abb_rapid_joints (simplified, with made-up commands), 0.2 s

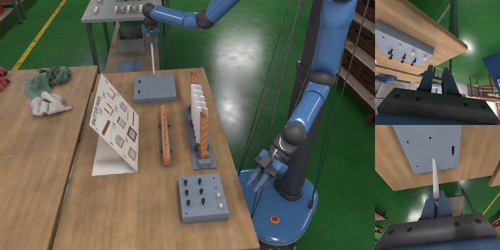R joints 51 36 61 -16 -86 56, 412 -730 253, -10 -33 -94, 95 -31 1, 11. L joints 32 -13 99 23 -50 -36, 453 374 142, 66 7 -75, -10 99 0, 24. Torso joints 845. Base. Camera 986 1000 982, -34 -74 -59, -90 43 -2
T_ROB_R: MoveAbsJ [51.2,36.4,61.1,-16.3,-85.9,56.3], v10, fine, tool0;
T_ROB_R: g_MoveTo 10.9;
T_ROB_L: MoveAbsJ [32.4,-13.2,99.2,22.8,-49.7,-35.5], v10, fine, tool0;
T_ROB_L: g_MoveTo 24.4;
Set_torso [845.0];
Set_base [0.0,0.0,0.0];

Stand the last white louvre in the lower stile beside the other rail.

T_ROB_R: MoveAbsJ [48.0,30.1,73.7,-15.7,-91.6,52.1], v300, fine, tool0;
T_ROB_R: g_MoveTo 0.0;
T_ROB_L: MoveAbsJ [32.4,-13.2,99.2,22.8,-49.7,-35.6], v10, fine, tool0;
Set_base [-0.1,0.0,0.0];
